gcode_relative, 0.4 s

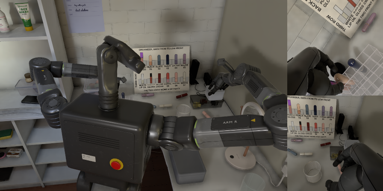R 417 -348 283, 0 50 -87, 100 0 0, 20, tips 15 22 124, 15 71 125, 6 44 74, -10 40 66, -21 39 60. L 526 186 104, 2 9 -100, -100 3 -1, 14, tips 15 -27 124, 15 -68 125, 7 -44 70, -10 -40 65, -22 -40 58. Base. Camera -492 -270 862, 79 21 -58, 26 -97 -1

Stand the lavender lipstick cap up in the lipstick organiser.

T1 G91 G1 X0.0 Y0.0 Z0.0 A0.0 B0.0 C0.0 S20.3
T2 G91 G1 X0.1 Y1.4 Z21.5 A0.0 B0.0 C0.0 S14.9
T2 M100 (thumb) 0.4 2.6 -0.1
T2 M100 (index) 0.0 -1.6 0.0
T2 M100 (middle) 0.0 0.3 2.2
T2 M100 (little) -0.3 0.1 1.4
